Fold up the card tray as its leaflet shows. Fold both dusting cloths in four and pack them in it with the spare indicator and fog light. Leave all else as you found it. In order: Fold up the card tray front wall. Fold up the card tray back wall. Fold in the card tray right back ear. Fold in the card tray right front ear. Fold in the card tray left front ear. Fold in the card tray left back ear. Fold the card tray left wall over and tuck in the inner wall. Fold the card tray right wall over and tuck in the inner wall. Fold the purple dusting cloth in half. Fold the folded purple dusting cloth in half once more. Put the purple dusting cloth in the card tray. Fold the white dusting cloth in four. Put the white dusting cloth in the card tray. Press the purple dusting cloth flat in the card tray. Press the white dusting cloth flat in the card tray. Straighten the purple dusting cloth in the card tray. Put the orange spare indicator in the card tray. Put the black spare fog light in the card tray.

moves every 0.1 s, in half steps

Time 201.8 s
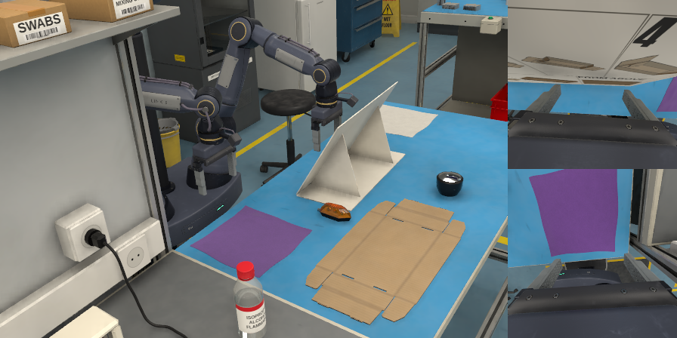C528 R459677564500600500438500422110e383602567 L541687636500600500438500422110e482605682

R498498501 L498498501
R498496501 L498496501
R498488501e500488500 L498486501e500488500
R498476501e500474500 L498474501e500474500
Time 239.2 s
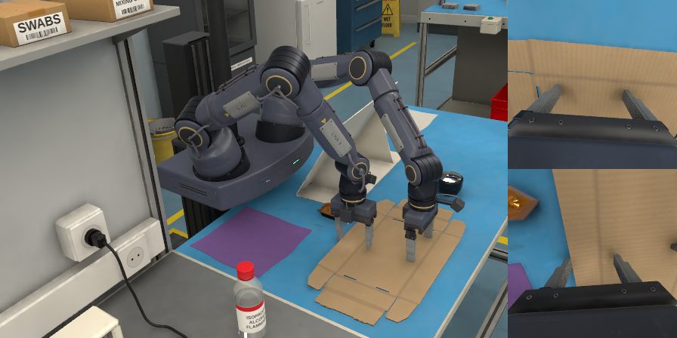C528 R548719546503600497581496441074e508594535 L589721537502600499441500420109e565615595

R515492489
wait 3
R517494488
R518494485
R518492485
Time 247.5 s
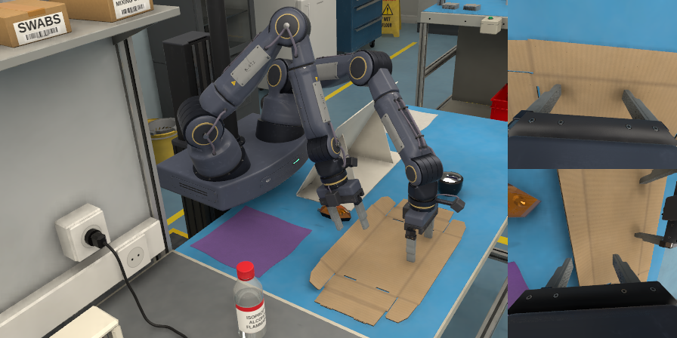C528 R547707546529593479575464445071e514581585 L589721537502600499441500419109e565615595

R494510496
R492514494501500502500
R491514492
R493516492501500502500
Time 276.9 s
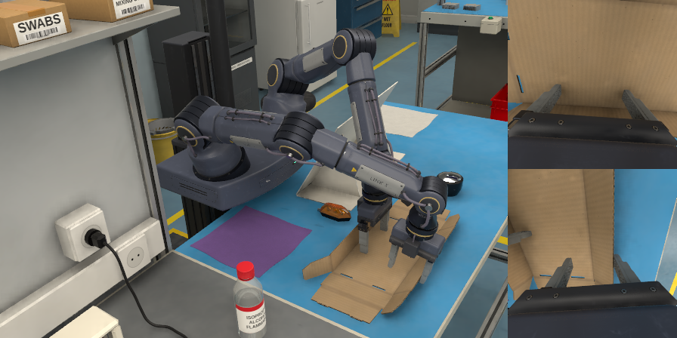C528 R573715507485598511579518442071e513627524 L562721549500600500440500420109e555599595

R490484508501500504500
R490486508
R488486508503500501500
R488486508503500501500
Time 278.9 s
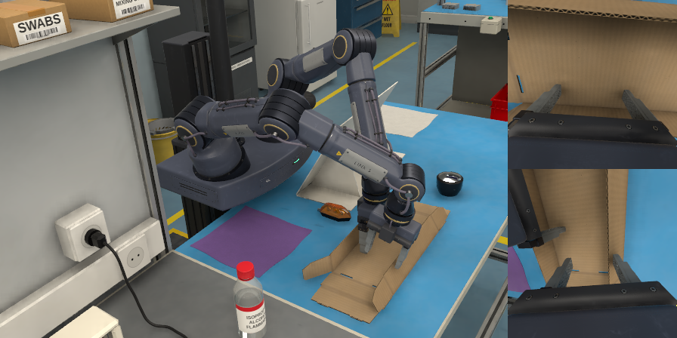C528 R560710516481597513578523442071e505612520 L562721549500600500440500420109e555599595

R485514511
R488514508
R490512508
R491512505
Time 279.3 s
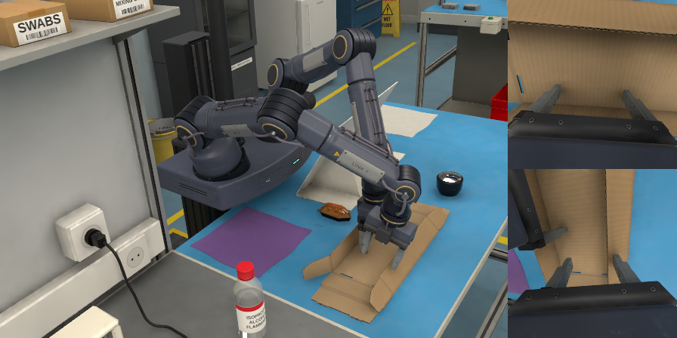C528 R558711517481597513578523442072e505612520 L562721549500600500440500420109e555599595

hold
hold
hold
hold
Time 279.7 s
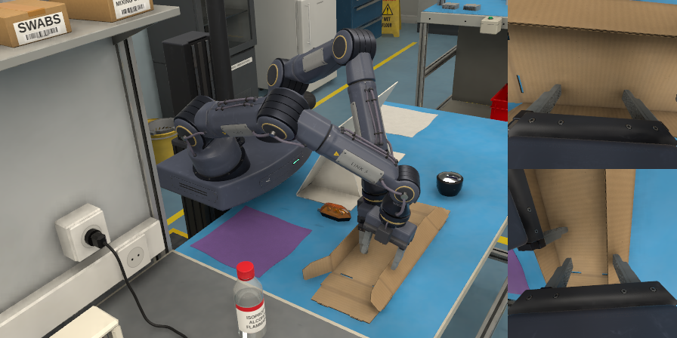C528 R558712517482597513579523442071e505612520 L562721549500600500440500420109e555600595

hold
hold
hold
hold
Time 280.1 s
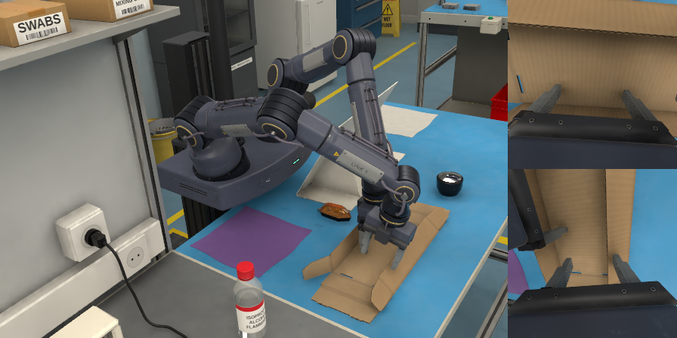C528 R558712517481597513579523442071e505612520 L562721549500600500440500420109e555600595

hold
hold
hold
hold
hold
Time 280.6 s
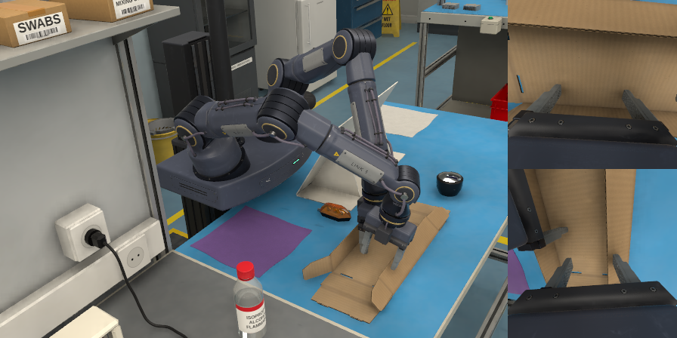C528 R558712517481597513579523442071e505612520 L562721549500600500440500420109e555600595

hold
hold
hold
hold
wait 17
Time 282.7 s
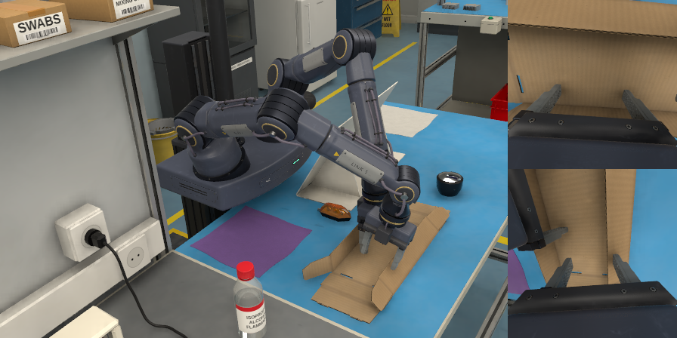C528 R558712517481597513579523442071e505612520 L562721549500600500440500420109e555600595

hold
hold
hold
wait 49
R496504501
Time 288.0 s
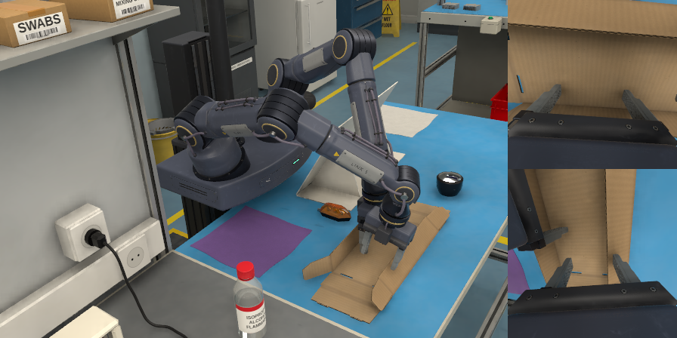C528 R558712517481597513579523442071e505612520 L562721549500600500440500420109e555600595

R502502499503498501500
R508496493500498500500
R514490487499500496500
R520488478496500495500
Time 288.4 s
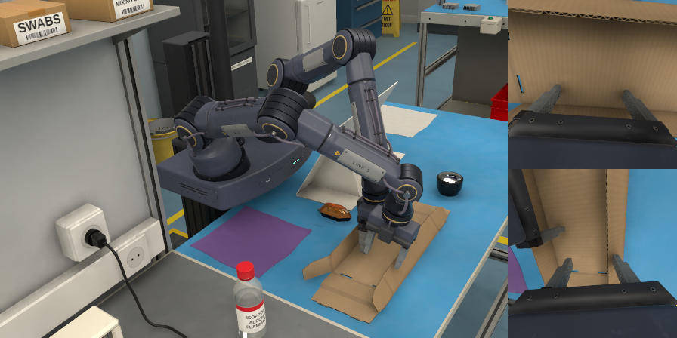C528 R561710515483598512579521443071e505612520 L562721549500600500440500420109e555600595

R524488473495500491500
R523486469494500489500
R518482466498502488497
R510478467502502487500
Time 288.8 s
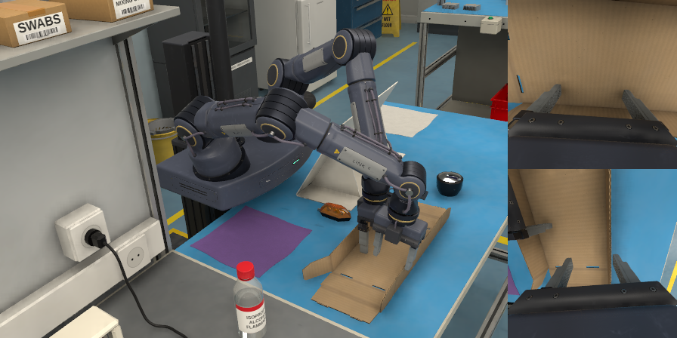C528 R565707509491599510580513442071e504611519 L562721549500600500440500420109e555599595

R502476468503502484491
R497478467504500486500
R497482465506500487481
R496490463506502487500
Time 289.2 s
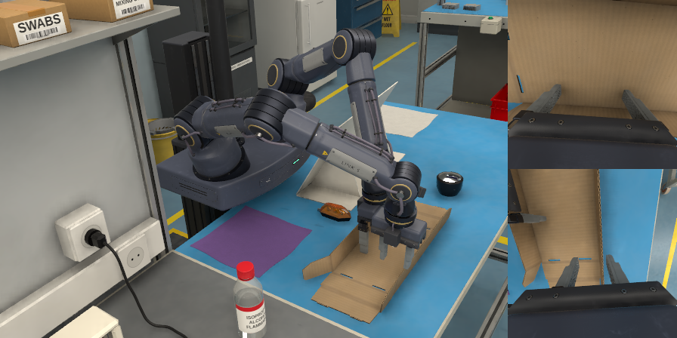C528 R564702501501599513581507442048e498610515 L562721549500600500440500420109e555600595

R495496461507502489487
R497500461507500489500
R499502460505500490486
R497502461505500490500
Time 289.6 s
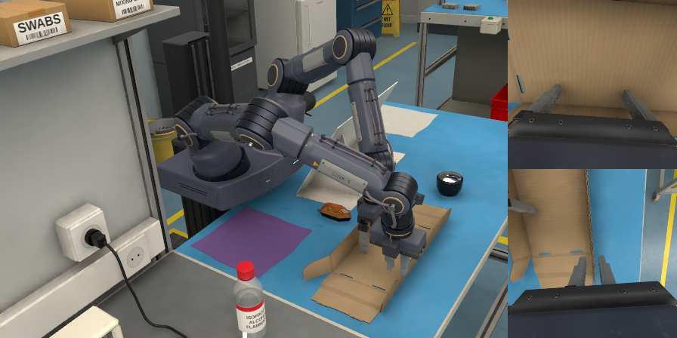C528 R564702493509598518581503442021e494613511 L562721549500600500440500420109e555599595

R497502461507500489488
R495504460508500491500
R496508463508500491500
R495516466506500492500
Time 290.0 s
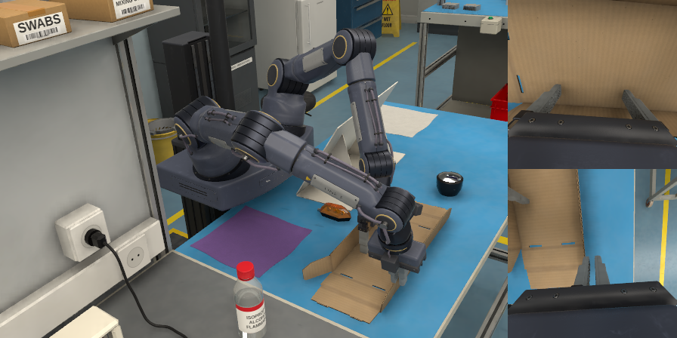C528 R563703486514596522581501442009e491618508 L562721549500600500440500420109e555599595

R492522471506502492492
R493528479508502493500
R492532484507500496500
R494534489503500497500
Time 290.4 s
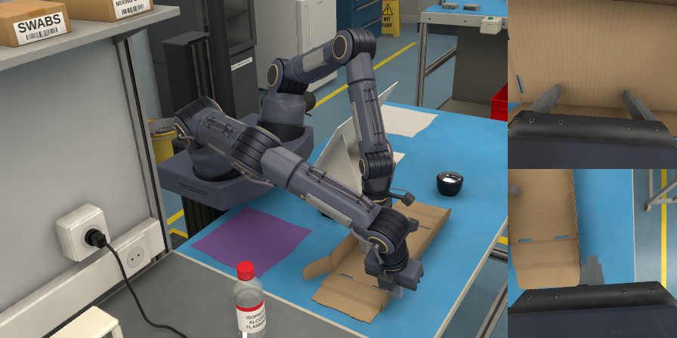C528 R561710481519594527581501441000e490626505 L562721549500600500440500420109e555599595

R499530496
R502520499
R500514500500500500500
hold
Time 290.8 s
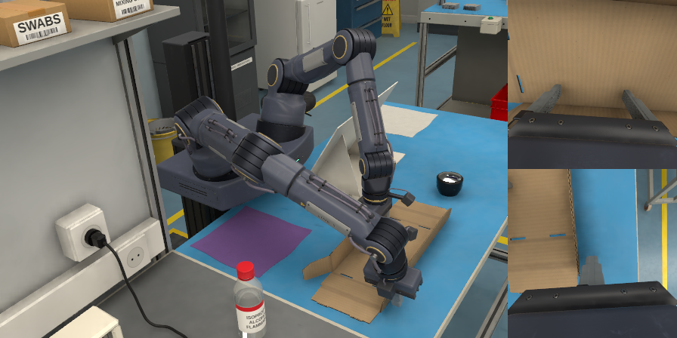C528 R561714480520594528581500441000e490629505 L562721549500600500440500420109e555599595

R500502500
hold
hold
R497500503
R493500504
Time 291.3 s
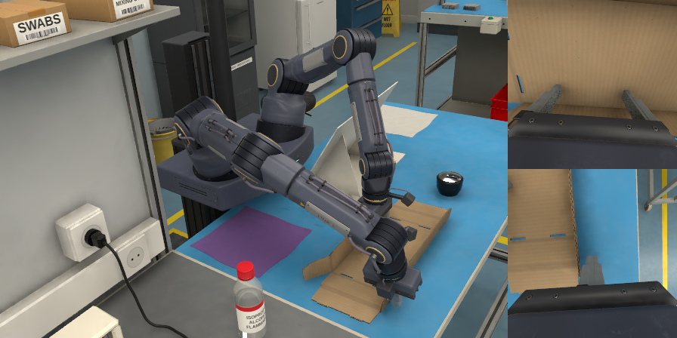C528 R561714481520594528581500441000e490629505 L562721549500600500440500420109e555599595

R488500508
R483500512
R478500516
R474498517e466480488
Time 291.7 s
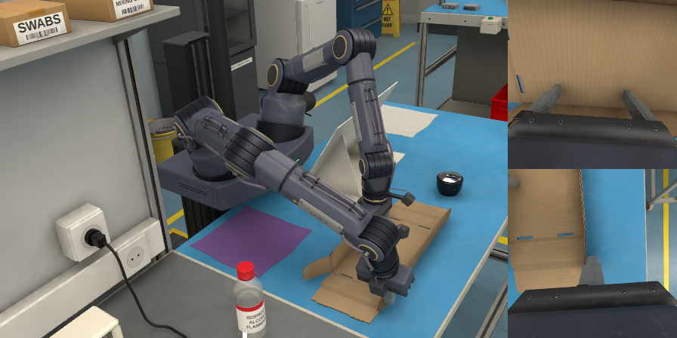C528 R558714483520594527581500441000e486625504 L562721549500600500440500420109e555599595

R473500520
R475500521
R479500524
R482500527
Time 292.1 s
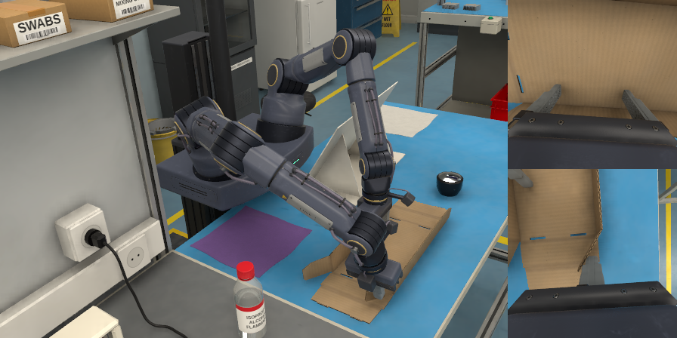C528 R553714488520594527581500441000e480621502 L562721549500600500440500420109e555599595

R487500530
R489500531
R494500532
R498500532
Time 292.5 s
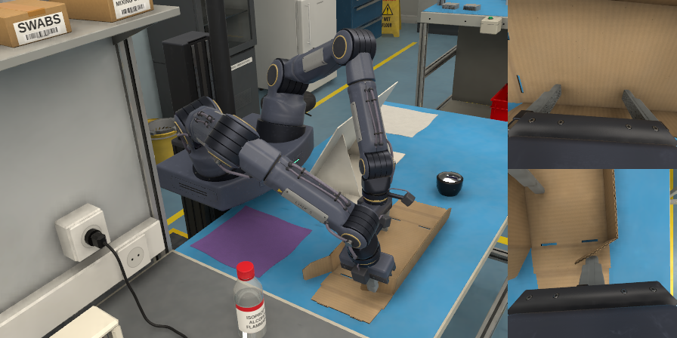C528 R551714494520594527581500441000e477617502 L562721549500600500440500420109e555599595

R505500534
R509500533
R511500532
R514500529
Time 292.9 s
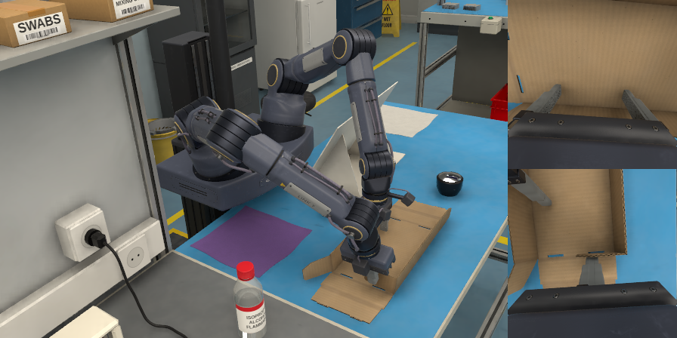C528 R552714501520594527581500441000e479615503 L562721549500600500440500420109e555599595

R518500528
R521500525
R525500523
R525500519
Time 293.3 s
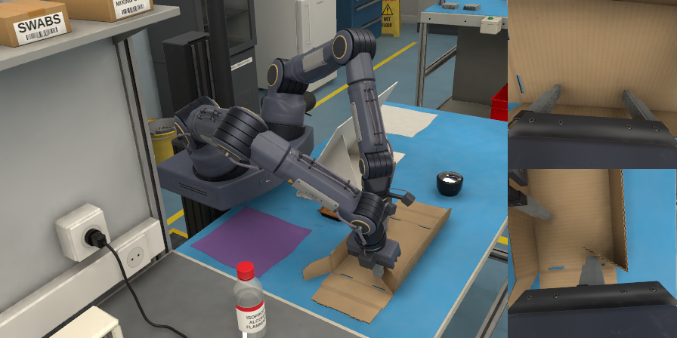C528 R557714506520594527581500441000e482614505 L562721549500600500440500420109e555599595

R526500514
R522500509
R516500505
R511500502
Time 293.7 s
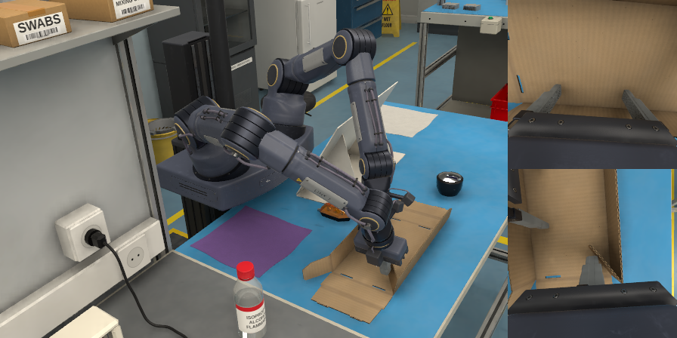C528 R561714508520594528581500441000e486615506 L562721549500600500440500420109e555599595

hold
R503500501
hold
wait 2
R503500501
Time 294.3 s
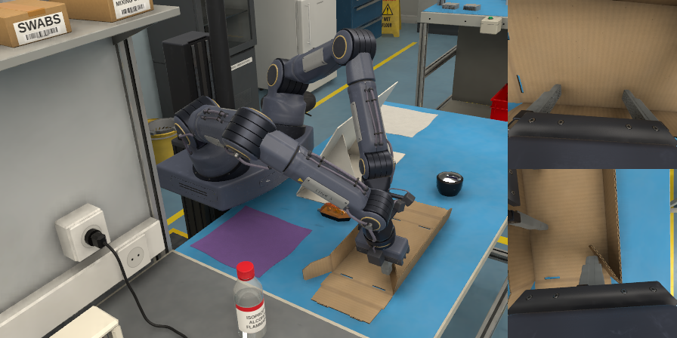C528 R562714508520594528581500441000e486616506 L562721549500600500440500420109e555599595

R504500501
R507500502
R507500502
R506500500
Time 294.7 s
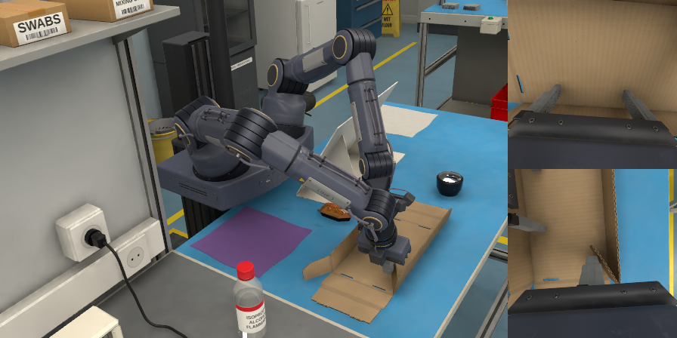C528 R563714508520594528581500441000e487616506 L562721549500600500440500420109e555599595

hold
hold
hold
hold
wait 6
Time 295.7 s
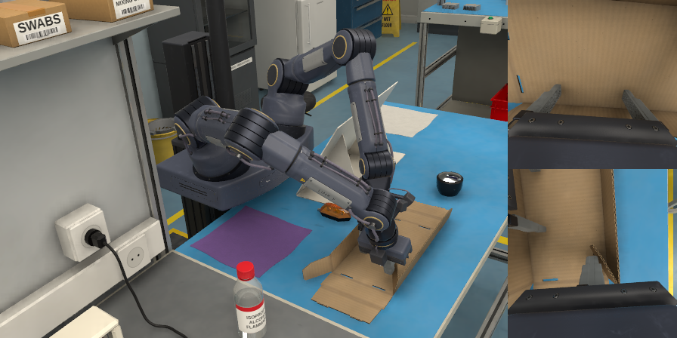C528 R563714508520594528581500441000e488616506 L562721549500600500440500420109e555600595

hold
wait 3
R495498498
R488498496
R475496489
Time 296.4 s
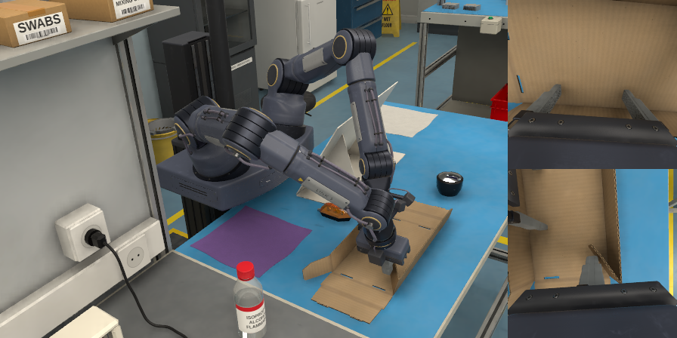C528 R561713508520594528581500441000e487616506 L562721549500600500440500420109e555600595

R463494485
R456490481
R451486481
R448484484
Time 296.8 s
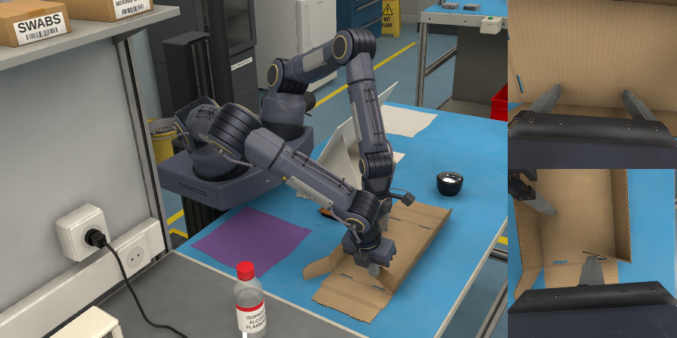C528 R552711504520594527581500441000e479612504 L562721549500600500440500420109e555600595

R447482486
R447482499
R449484513
R452484521
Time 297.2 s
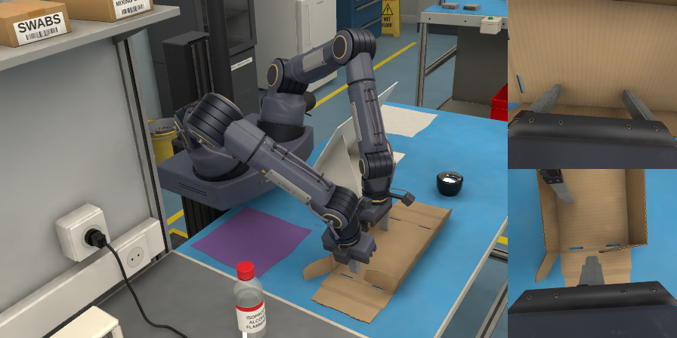C528 R541708504520594527581500441000e470606504 L562721549500600500440500420109e555600595

R451484525
R452484527
R453484529
R452486531
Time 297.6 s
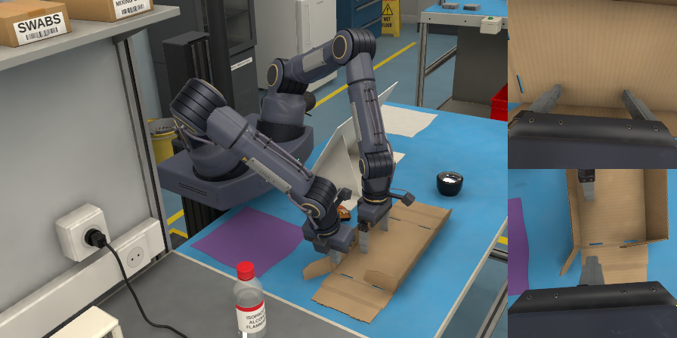C528 R530704510520594527581500441000e462598506 L562721549500600500440500420109e555600595

R455490530
R457494534
R458498538
R459502539
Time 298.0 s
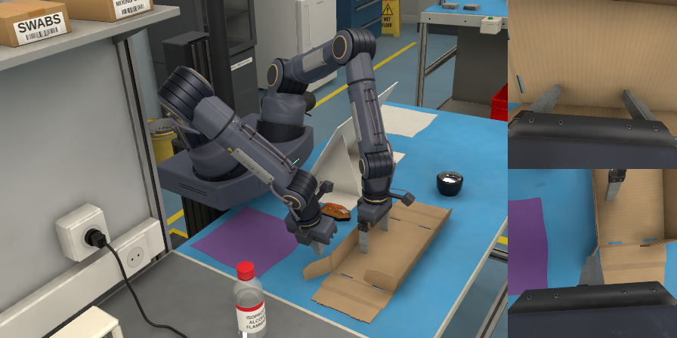C528 R522703517520594527581500441000e456592508 L562721549500600500440500420109e555600595

R462508538
R469520532
R478534522
R491540505
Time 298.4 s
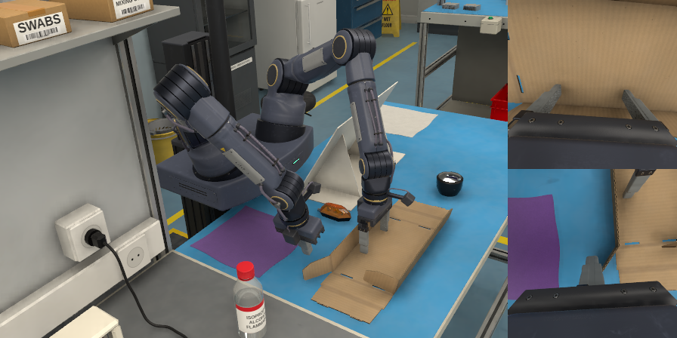C528 R515707523520594527581500441000e454591509 L562721549500600500440500420109e555600595

R502540495
R506530492
R504518494
R502508495
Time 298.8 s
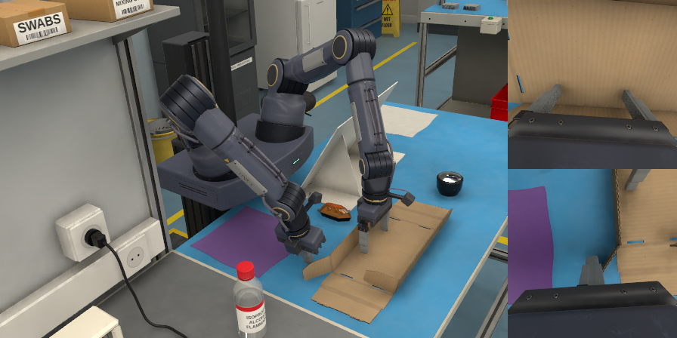C528 R516714522520594528581500441000e457596506 L562721549500600500440500420109e555600595

hold
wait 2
R501500497
R501502491
R501502483
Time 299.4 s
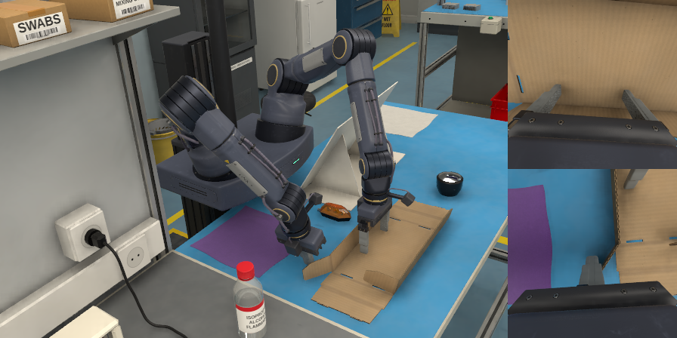C528 R516714521520594528581500441000e457597506 L562721549500600500440500420109e555600595

R502502474
R508500468
R514500466
R518500466
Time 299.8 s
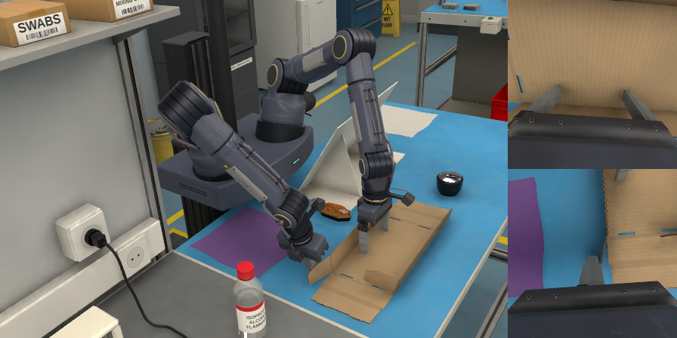C528 R517714515520594528581500441000e456599504 L562721549500600500440500420109e555600595

R523502467
R526502472
R530500477
R534500482
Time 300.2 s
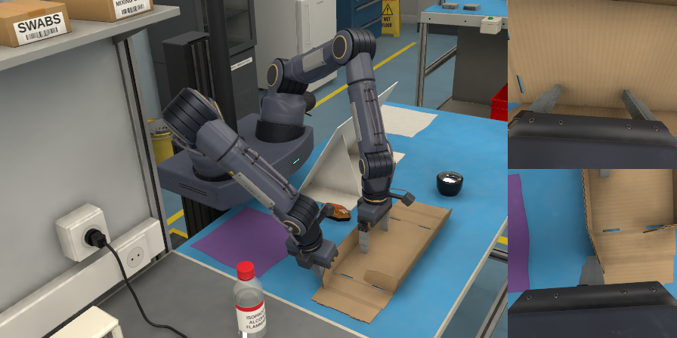C528 R522714509520594528581500441000e458602503 L562721549500600500440500420109e555600595

R537500485
R539500491
R539500497500500500500
R540500505
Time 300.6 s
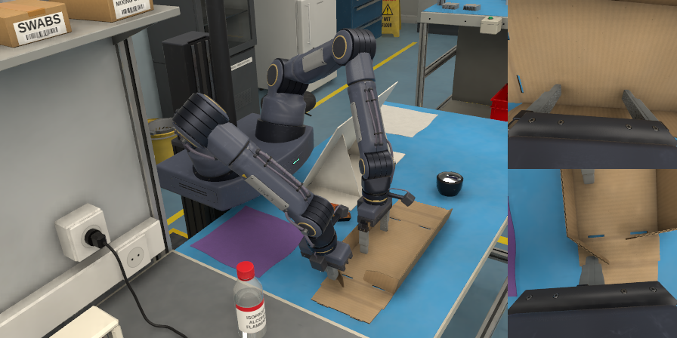C528 R530714507520594528581500441000e463605502 L562721549500600500440500420109e555600595

R537500511
R535500516
R532500521
R531500528
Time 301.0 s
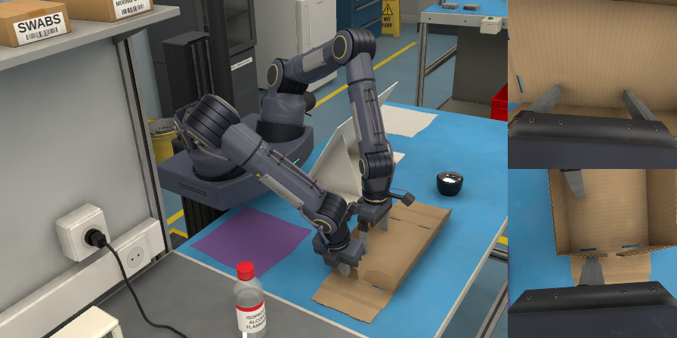C528 R538714510520594528581500441000e469606503 L562721549500600500440500420109e555600595

R527500529
R520500533
R517500537
R508500537
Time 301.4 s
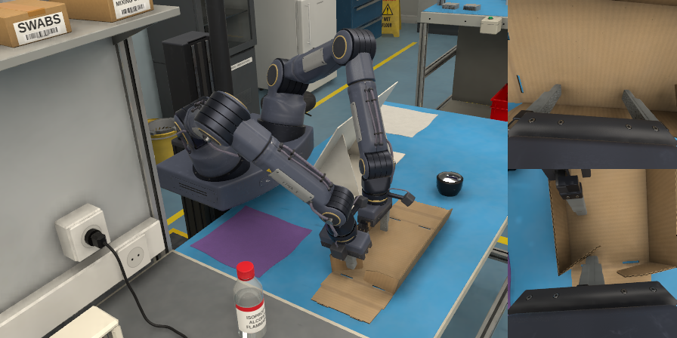C528 R542714516520594528581500441000e474605505 L562721549500600500440500420109e555600595

R505500539
R499498534
R495498529
R493500522
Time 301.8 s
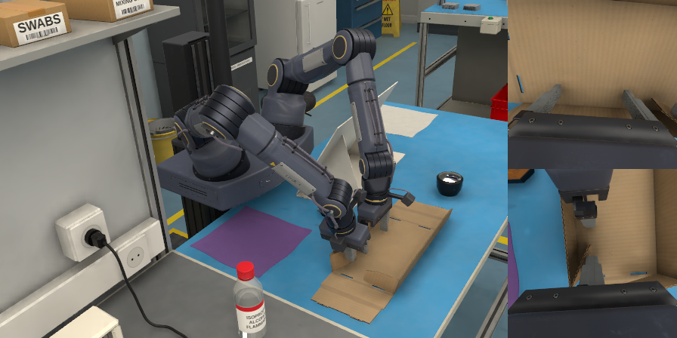C528 R542714523520594528581500441000e476603507 L562721549500600500440500420109e555600595

R496500514
hold
R501500502
hold
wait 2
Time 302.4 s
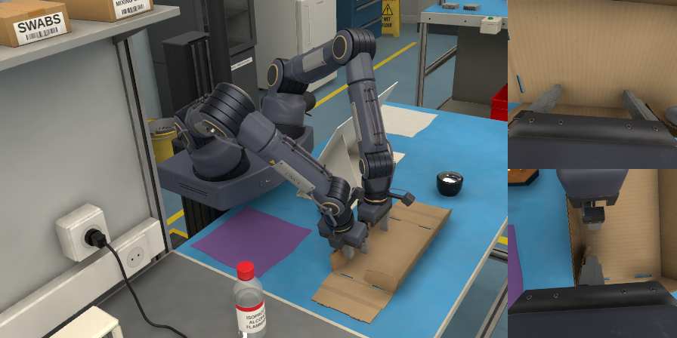C528 R542714526520594528581500441000e476602507 L562721549500600500440500420109e555600595

hold
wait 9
R501500496
R501498489
R501496478
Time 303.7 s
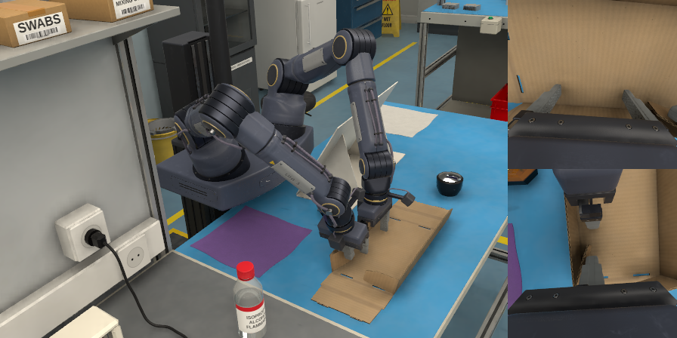C528 R542714524520594528581500441000e476602507 L562721549500600500440500420109e555600595

R502494470 L502530506
R503490465 L502524506
R504484461 L503516508
R506476462 L503500508505496496500
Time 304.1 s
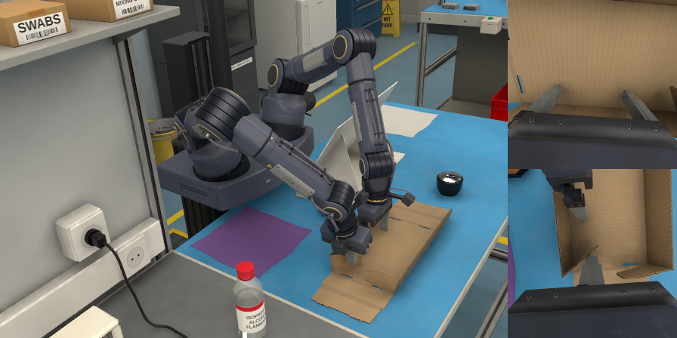C528 R542711516520594528581500441000e474603506 L562721549500600501440500420110e555599595

R507470470500500500510 L501480508503496497500
R511464482496500501508 L501458510501498497497
R515462489492500503518 L502442512500498500483
R524470502489500506500 L506442519498498501500
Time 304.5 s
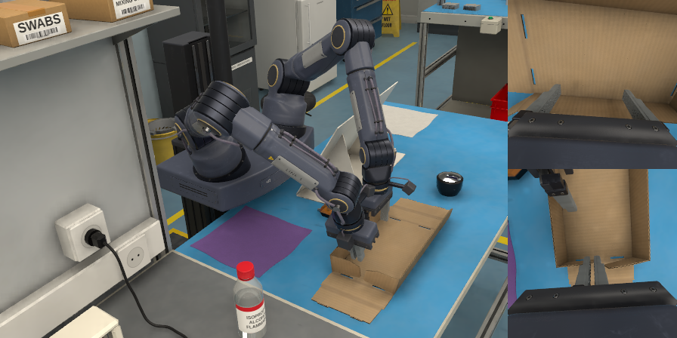C528 R545704512518595525581500441008e473600507 L562712551500600501441501419110e554593598

R529476511488500508526 L509446527498498501466
R527486518489500510500 L512454534501500502500
R524494521488500508515 L512460542503500503464
R520502523490500508500 L509474552506500504500
